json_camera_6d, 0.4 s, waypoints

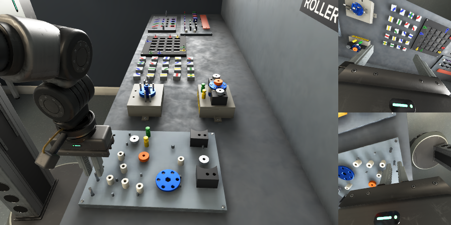R -173 133 498, 1 79 61, -100 -3 6, 17. L -12 -448 761, 2 79 62, -3 -62 79, 110. Base. Camera 449, -2 -79 -62
{"right": {"position": [-0.173, 0.133, 0.498], "rotation": [-0.060, 0.614, -0.787, -0.998, -0.025, 0.057], "gripper": 0.017}, "left": {"position": [-0.012, -0.448, 0.761], "rotation": [-0.999, 0.033, -0.018, -0.035, -0.616, 0.787], "gripper": 0.110}, "base": [0.000, 0.000, 0.000]}

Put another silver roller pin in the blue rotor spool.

{"right": {"position": [-0.173, 0.141, 0.504], "rotation": [-0.060, 0.614, -0.787, -0.998, -0.025, 0.057], "gripper": 0.017}, "left": {"position": [-0.011, -0.447, 0.760], "rotation": [-0.999, 0.033, -0.018, -0.035, -0.616, 0.787], "gripper": 0.110}, "base": [0.000, 0.000, 0.001]}
